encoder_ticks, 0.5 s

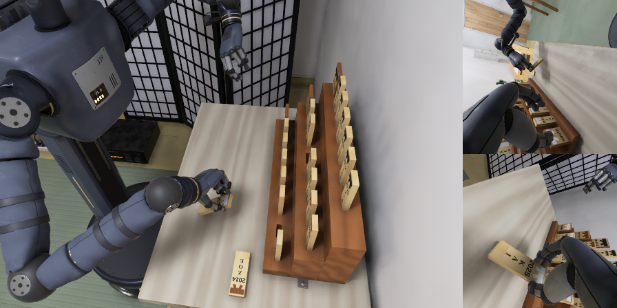R joints 32 42 -36 118 -108 66 115, 495 -92 886, 51 13 -85, -22 97 1, 30, tips 15 24 124, 23 69 125, 6 69 125, -10 41 57, -22 41 52. L joints 125 99 -119 130 114 -56 -81, 407 303 997, 54 -6 -84, 10 99 0, 44, tips 15 -17 124, 24 -76 125, 7 -76 125, -9 -40 66, -21 -39 59. Torso joints 658. Base. Camera 708 -489 1585, -27 60 -76, 93 36 -5
2412,2523,1634,3386,814,2795,3356,30,15,24,124,23,69,125,6,69,125,-10,41,57,-22,41,52,3469,3176,700,3529,3344,1408,1131,44,15,-17,124,24,-76,125,7,-76,125,-9,-40,66,-21,-39,59,658,0,0,2048

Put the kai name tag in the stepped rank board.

2363,2527,1680,3367,773,2609,3169,15,18,54,113,22,53,120,5,53,119,-11,42,57,-21,41,52,3469,3176,700,3530,3343,1408,1131,44,15,-17,124,24,-76,125,7,-76,125,-9,-40,65,-21,-39,59,658,0,0,2048
